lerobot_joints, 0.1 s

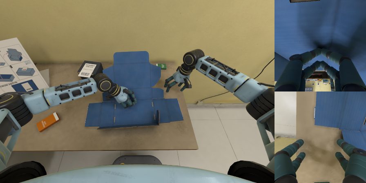R joints 60 42 -70 78 76 -82 -67, 527 -223 42, -3 14 -99, -17 98 14, 78, tips 19 -47 131, 19 47 131, -19 47 131, -19 -47 131. L joints 57 40 -83 98 83 -51 -130, 438 26 25, 1 -56 -83, 100 0 1, 0, tips 18 7 128, 19 -4 127, -19 -6 130, -19 5 129. Torso joints 672. Base. Head 0 56. Camera 122 0 600, 56 0 -83, 0 -100 0
{"right_j1.pos": 60.0, "right_j2.pos": 41.8, "right_j3.pos": -69.9, "right_j4.pos": 78.4, "right_j5.pos": 76.2, "right_j6.pos": -81.7, "right_j7.pos": -67.2, "right_grip.pos": 70, "right_thumb_x.pos": 18.5, "right_thumb_y.pos": -46.9, "right_thumb_z.pos": 131.2, "right_index_x.pos": 18.6, "right_index_y.pos": 47.2, "right_index_z.pos": 131.1, "right_middle_x.pos": -18.6, "right_middle_y.pos": 47.1, "right_middle_z.pos": 131.1, "right_ring_x.pos": -18.6, "right_ring_y.pos": -46.9, "right_ring_z.pos": 131.1, "left_j1.pos": 56.8, "left_j2.pos": 40.1, "left_j3.pos": -83.3, "left_j4.pos": 98.4, "left_j5.pos": 83.1, "left_j6.pos": -50.7, "left_j7.pos": -129.6, "left_grip.pos": 0, "left_thumb_x.pos": 17.6, "left_thumb_y.pos": 6.7, "left_thumb_z.pos": 127.9, "left_index_x.pos": 18.6, "left_index_y.pos": -3.9, "left_index_z.pos": 127.0, "left_middle_x.pos": -18.6, "left_middle_y.pos": -5.7, "left_middle_z.pos": 129.6, "left_ring_x.pos": -18.6, "left_ring_y.pos": 5.3, "left_ring_z.pos": 129.4, "t1.pos": 672.0, "forward.pos": 0.0, "left.pos": 0.0, "turn_left.pos": 0.0, "pan.pos": -0.1, "tilt.pos": 55.9}

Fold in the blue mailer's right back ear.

{"right_j1.pos": 60.0, "right_j2.pos": 41.5, "right_j3.pos": -70.0, "right_j4.pos": 78.1, "right_j5.pos": 75.9, "right_j6.pos": -81.6, "right_j7.pos": -67.1, "right_grip.pos": 70, "right_thumb_x.pos": 18.6, "right_thumb_y.pos": -47.5, "right_thumb_z.pos": 130.8, "right_index_x.pos": 18.6, "right_index_y.pos": 46.7, "right_index_z.pos": 131.1, "right_middle_x.pos": -18.6, "right_middle_y.pos": 47.4, "right_middle_z.pos": 131.1, "right_ring_x.pos": -18.6, "right_ring_y.pos": -46.8, "right_ring_z.pos": 131.2, "left_j1.pos": 55.9, "left_j2.pos": 39.5, "left_j3.pos": -83.5, "left_j4.pos": 97.0, "left_j5.pos": 83.7, "left_j6.pos": -50.0, "left_j7.pos": -130.9, "left_grip.pos": 0, "left_thumb_x.pos": 18.6, "left_thumb_y.pos": 0.9, "left_thumb_z.pos": 126.0, "left_index_x.pos": 18.6, "left_index_y.pos": 5.2, "left_index_z.pos": 123.1, "left_middle_x.pos": -18.6, "left_middle_y.pos": 8.3, "left_middle_z.pos": 122.6, "left_ring_x.pos": -18.6, "left_ring_y.pos": -7.8, "left_ring_z.pos": 122.4, "t1.pos": 671.2, "forward.pos": 0.0, "left.pos": 0.0, "turn_left.pos": 0.0, "pan.pos": -0.2, "tilt.pos": 55.9}
